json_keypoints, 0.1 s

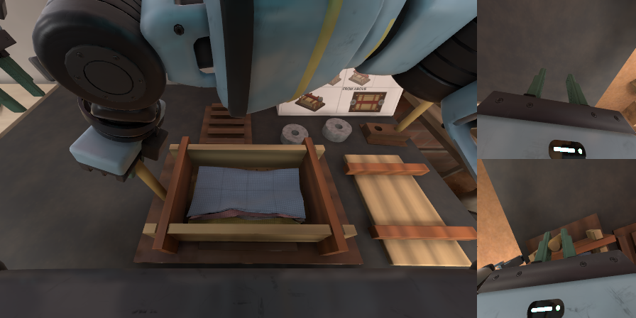R 383 183 167, 7 44 -90, 98 -18 -1, 19. L 509 416 213, -1 -1 -100, -100 2 1, 40. Base. Head 0 55. Camera 228 0 406, 57 0 -82, 0 -100 0
{"right": {"points": [375.0, 131.0, 274.5, 364.2, 186.9, 167.1, 402.6, 180.1, 166.8]}, "left": {"points": [510.5, 417.2, 332.7, 479.2, 416.7, 213.0, 539.6, 415.7, 212.4]}, "base": [0.0, 0.0, 0.000], "head": [-0.001, 0.959]}

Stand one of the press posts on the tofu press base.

{"right": {"points": [375.1, 131.0, 267.5, 373.6, 185.3, 160.0, 393.3, 181.7, 159.8]}, "left": {"points": [510.5, 417.3, 332.5, 479.2, 416.8, 212.8, 539.6, 415.7, 212.3]}}
